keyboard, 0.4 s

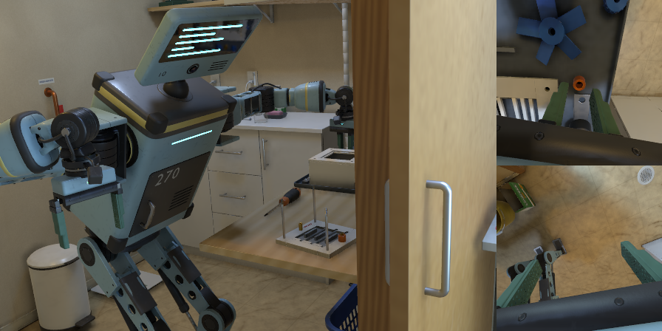R -333 370 973, 0 100 0, -70 0 -71, 110. L 336 488 1960, -1 100 0, -73 -1 68, 31. Base. Camera 542, -2 26 97, 100 7 0

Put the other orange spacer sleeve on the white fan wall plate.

L> f16
